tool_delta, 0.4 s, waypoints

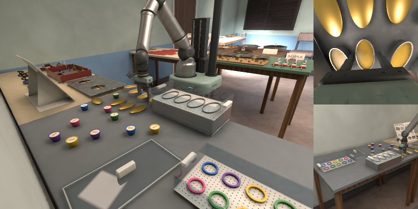R -88 377 910, 0 100 0, -72 0 70, 70. Base. Camera 405, -2 43 90, 100 4 0

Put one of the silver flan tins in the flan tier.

R500500499500501500482
